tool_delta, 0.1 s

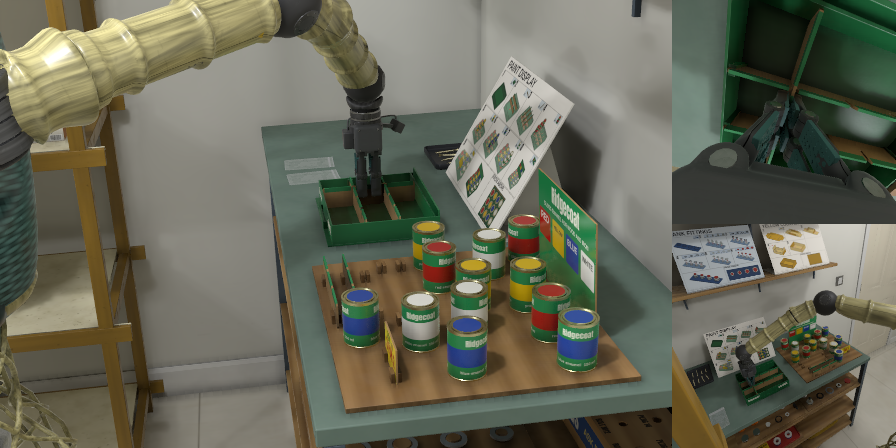R 34 681 1888, 0 100 0, 11 0 -99, 2. Base. Camera 1574, -2 37 93, 100 5 0

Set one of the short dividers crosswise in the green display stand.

R499500501500500500498 B500500500
